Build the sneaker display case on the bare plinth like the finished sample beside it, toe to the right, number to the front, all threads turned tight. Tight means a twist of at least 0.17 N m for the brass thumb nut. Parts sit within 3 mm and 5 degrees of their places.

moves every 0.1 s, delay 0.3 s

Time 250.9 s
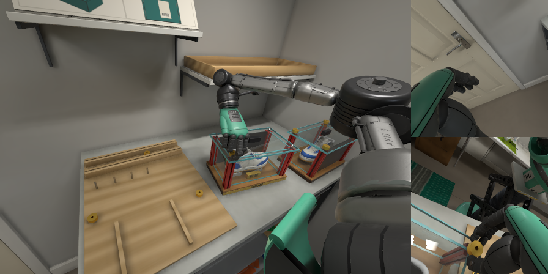C531 R530583359501600500527500404020t515526625i524560626m506562627r490540566l479539560e578529326 L384534253500600501567501425096t515512623i521394624m504394625r487393622l472396602e390543172 E458526

R499499500500557500500t502517495i498490497m500489496r500500497l501500497
R499499500500557501500t501518494i498489496m500489495r500500497
R499499501500557501500t501519494i497489496m500489495l500500497
R499499501500557500500r500500497l500500498
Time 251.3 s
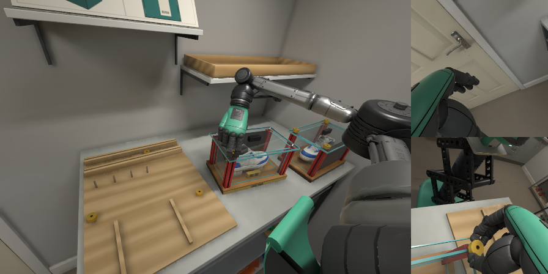C532 R530583359501600500461501408016t515530624i524560625m506561625r491540563l479539557e589538321 L385533253500600501566501425096t515512623i521394624m504394625r487393622l472396602e390542172 E458526

R499500501500557500500l500500498
R499500501501557500500r499501497l500501498e519529464
R499499502501556500500
R499499502500554501500
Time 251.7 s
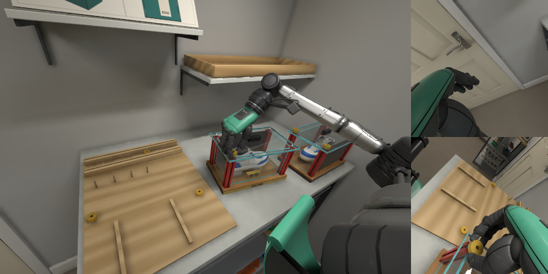C532 R530583359501600499407501463016t515530624i524559625m506561625r491540560l479539554e601552308 L385533253500600501566501425096t515512623i521394624m504394625r487393622l472396602e390542172 E458526

R500499502500542501500t501520493r500501499l500501499e507507483
R500499501500529501500
R499499501500521500500
R500499501500519500500r500501499l500501499
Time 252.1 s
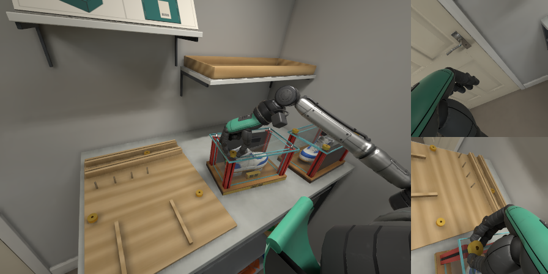C531 R529584359501600500407501538016t515529624i524559625m506560625r490541558l479540552e607561296 L384534253500600501567501425096t515512623i521394624m504394625r487393622l472396602e390543172 E458526

R500499501500518500500
R500499501500521499500e499500502
R500500501500533499500
R500500502499547499500
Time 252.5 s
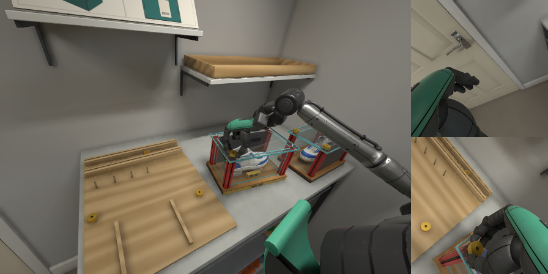C532 R529583359500600500426500568016t515529624i524559625m506560625r490541557l478541552e609562292 L384534253500600501566501425096t515512623i521394624m504394625r487393622l472396602e390542172 E458526

R500499501499555500500e492481526
R500499501500557500500
R500500501500557499500
R500499501500554499500
